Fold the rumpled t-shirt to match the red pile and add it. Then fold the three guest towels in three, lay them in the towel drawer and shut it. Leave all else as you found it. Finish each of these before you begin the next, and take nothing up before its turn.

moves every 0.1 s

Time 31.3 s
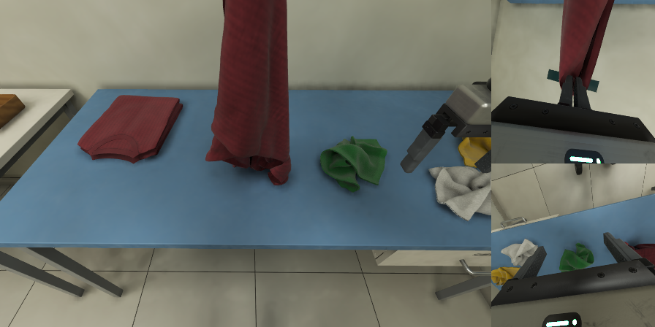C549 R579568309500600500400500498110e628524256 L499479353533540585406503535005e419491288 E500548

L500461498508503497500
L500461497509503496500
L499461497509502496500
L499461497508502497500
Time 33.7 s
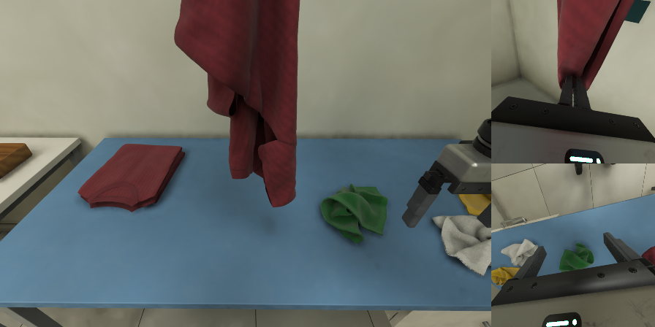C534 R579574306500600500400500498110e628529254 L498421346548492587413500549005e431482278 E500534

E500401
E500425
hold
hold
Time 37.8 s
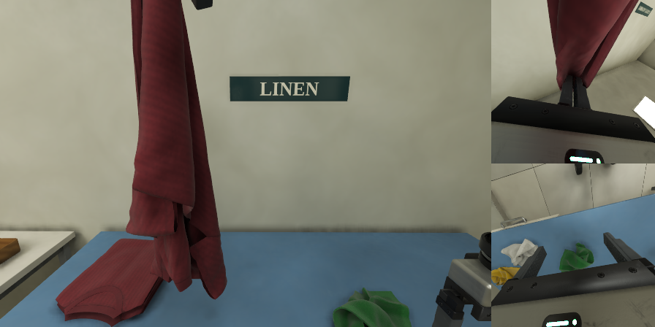C516 R579581306500600500400500498110e628537254 L463438352437473572425499434005e445484272 E500515

L488502499503487501500e515500498
L489501499502488501500e513502501
L494500499501493501500e508502502
L498500500
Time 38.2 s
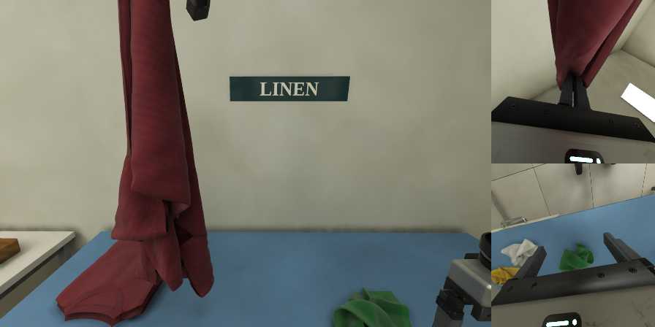C516 R579582306500600500400500498110e628537253 L458439351427469561436500423005e451484272 E500515

L499500500
hold
hold
E507501
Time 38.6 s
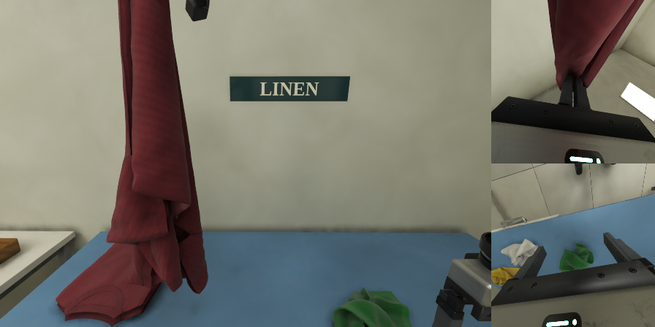C516 R579581306500600500400500498110e628537254 L458439351427469561436500423005e451484272 E500515

E527504
E553508
E568511
E561510
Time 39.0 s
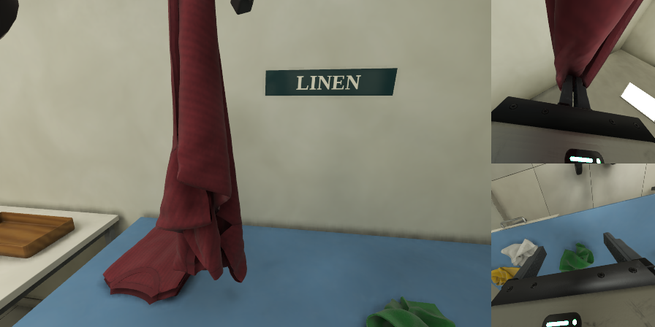C517 R592581291500600500401500516110e631536231 L481438357439469573424500436005e460483281 E510517

hold
hold
hold
hold
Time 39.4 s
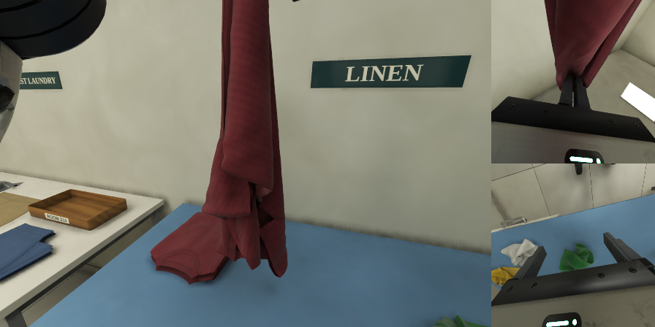C519 R599580278500600500404500528110e630536214 L498438359448469580416500446005e467483286 E518518

hold
hold
hold
hold
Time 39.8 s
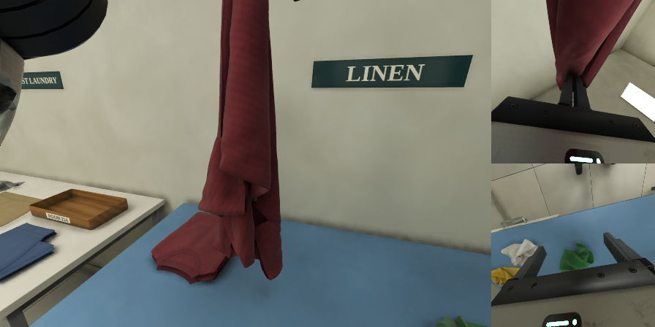C519 R599580278500600500404500529110e630536214 L498438359449469580416500446005e467483286 E518518

hold
hold
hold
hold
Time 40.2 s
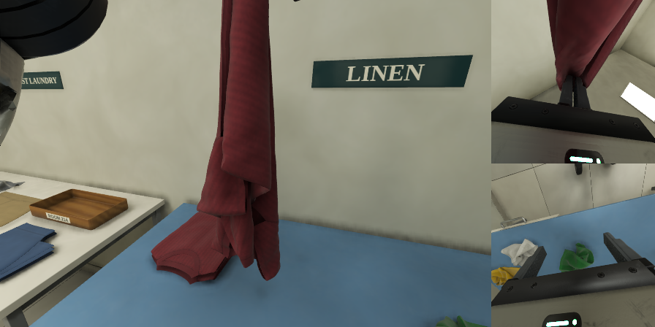C519 R599580278500600500404500529110e630536214 L498438359449469580416500446005e467483286 E518518

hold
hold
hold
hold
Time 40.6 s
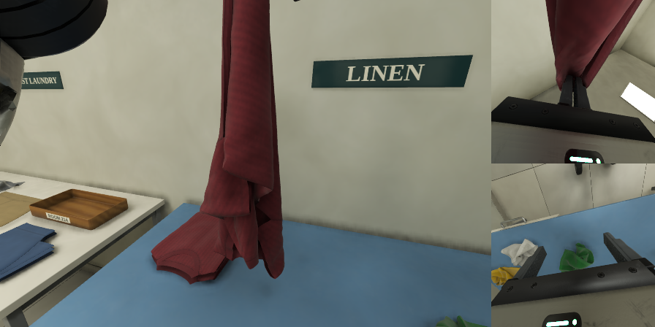C519 R599580278500600500404500529110e630536214 L498438359449469580416500446005e467483286 E518518

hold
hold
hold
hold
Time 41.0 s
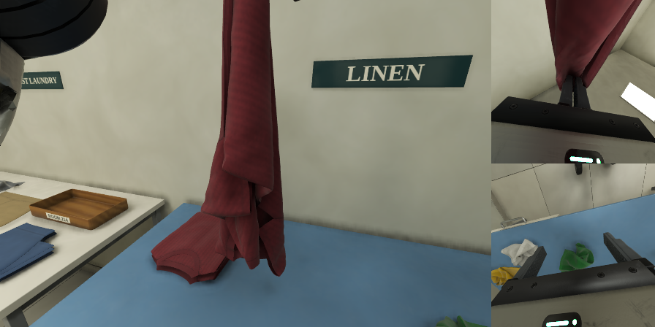C519 R599580278500600500404500529110e630536214 L498438359449469580416500446005e467483286 E518518

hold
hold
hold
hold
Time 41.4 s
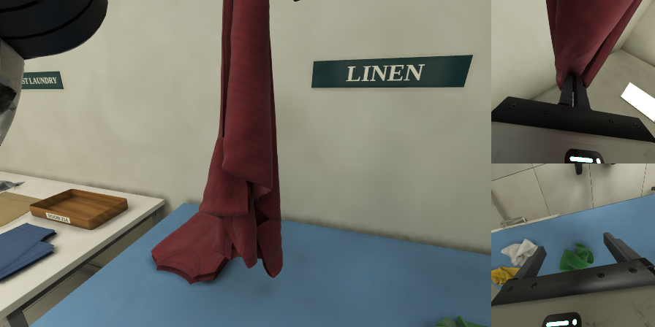C519 R599580278500600500404500529110e630536214 L498438359449469580416500446005e467483286 E518518

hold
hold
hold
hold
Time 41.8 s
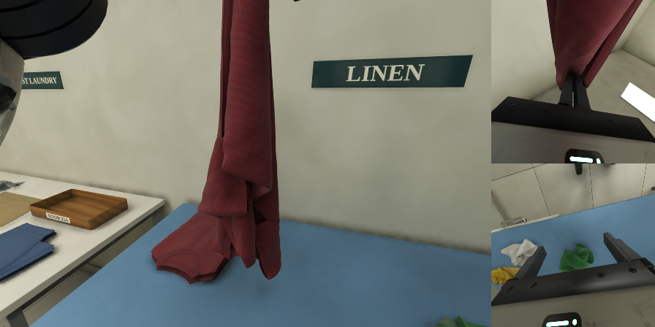C519 R599580278500600500404500529110e630536214 L498438359449469580416500446005e467483286 E518518

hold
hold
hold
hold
